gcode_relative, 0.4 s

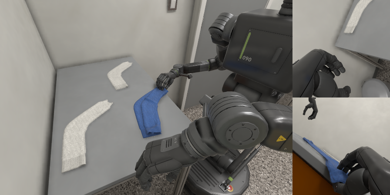R 264 -345 186, 75 26 -61, 58 20 79, 24, tips 15 29 124, 21 68 126, 4 69 126, -12 64 122, -27 67 109. L 643 91 340, 12 12 -98, -71 70 0, 31, tips 15 -24 124, 21 -70 125, 4 -70 125, -12 -70 122, -27 -72 109. Base. Camera 760 209 707, -44 -65 -62, -83 56 0

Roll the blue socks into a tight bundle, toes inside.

T1 G91 G1 X-2.2 Y2.7 Z4.2 A0.3 B-1.5 C0.2 S5.3
T1 M100 (thumb) 0.2 4.1 -0.1
T1 M100 (index) 0.1 -8.3 -0.3
T1 M100 (middle) -0.2 -8.3 -0.2
T1 M100 (ring) 0.0 -7.0 0.1
T1 M100 (little) -0.2 -5.9 0.0
